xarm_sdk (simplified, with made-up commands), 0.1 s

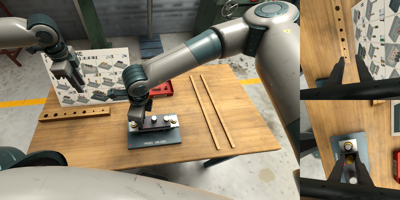R 367 104 144, 0 0 -100, 100 1 0, 31. L 449 401 208, 0 0 -100, 95 31 0, 34. Base. Head 12 56. Camera 125 18 688, 55 11 -83, 20 -98 0
right.set_servo_cartesian([366.9, 104.5, 143.6, -179.9, 0.0, 90.6])
right.set_gripper_position(209)
left.set_servo_cartesian([449.0, 401.2, 207.9, 179.9, 0.2, 108.2])
left.set_gripper_position(223)
base.move(0.0, 0.0, 0.0)
head.move(11.5, 56.0)

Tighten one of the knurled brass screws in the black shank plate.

right.set_servo_cartesian([366.2, 105.2, 142.8, -179.9, 0.0, 90.6])
left.set_servo_cartesian([449.0, 401.1, 207.9, 179.9, 0.1, 108.2])
base.move(-0.1, 0.0, 0.0)
